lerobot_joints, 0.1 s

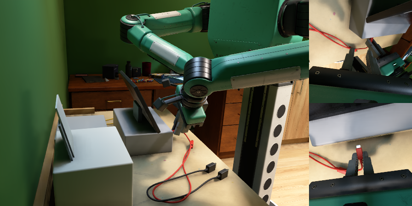R joints 82 4 -111 103 -119 81 -56, 473 67 38, 30 -9 -95, -29 -96 0, 12. L joints 79 49 -99 99 -61 64 19, 524 158 102, -29 -54 -79, -21 -77 61, 28. Torso joints 683. Camera 988 694 372, -53 -80 -28, -84 55 4
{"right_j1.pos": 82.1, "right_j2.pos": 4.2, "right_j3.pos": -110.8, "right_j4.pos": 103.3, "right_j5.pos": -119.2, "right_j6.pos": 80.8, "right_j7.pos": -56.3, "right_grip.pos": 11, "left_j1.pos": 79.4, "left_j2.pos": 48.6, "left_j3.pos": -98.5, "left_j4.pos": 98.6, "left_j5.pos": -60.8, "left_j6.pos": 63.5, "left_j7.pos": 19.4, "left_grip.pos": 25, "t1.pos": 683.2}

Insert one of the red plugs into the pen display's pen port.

{"right_j1.pos": 82.1, "right_j2.pos": 4.1, "right_j3.pos": -110.8, "right_j4.pos": 103.3, "right_j5.pos": -119.4, "right_j6.pos": 80.8, "right_j7.pos": -56.2, "right_grip.pos": 0, "left_j1.pos": 79.3, "left_j2.pos": 48.6, "left_j3.pos": -98.5, "left_j4.pos": 98.6, "left_j5.pos": -60.7, "left_j6.pos": 63.5, "left_j7.pos": 19.4, "left_grip.pos": 25, "t1.pos": 683.2}
